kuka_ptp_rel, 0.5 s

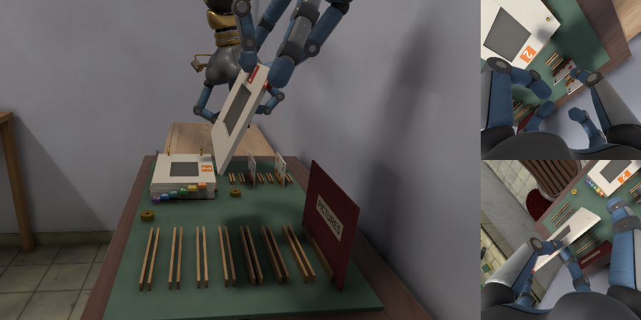R joints 30 99 -101 75 119 -100 44, 696 -172 1183, -43 0 -90, 90 0 -43, 0, tips 0 -10 178, 116 0 177, 0 9 178, -116 0 176. L joints 32 101 -118 102 84 -57 -17, 722 128 1020, 19 0 -98, -1 100 0, 52, tips 0 40 188, 34 0 132, 0 -32 147, -34 0 132. Torso joints 454. Base. Camera 613 -627 1217, 13 93 -34, 99 -12 5

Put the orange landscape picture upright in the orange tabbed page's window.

R: PTP_REL {A1 -0.02, A2 0.05, A3 0.04, A4 -0.10, A5 0.05, A6 -0.09, A7 -0.05}
L: PTP_REL {A1 -2.91, A2 -2.91, A3 0.01, A4 -9.94, A5 2.83, A6 -0.13, A7 -7.27}
L: GRIP(84.2)
L: SET_thumb({thumb_x 0.0, thumb_y 25.1, thumb_z -2.6})
L: SET_middle({middle_x 0.0, middle_y -4.4, middle_z 8.3})
SET_torso({t1 -1.2})
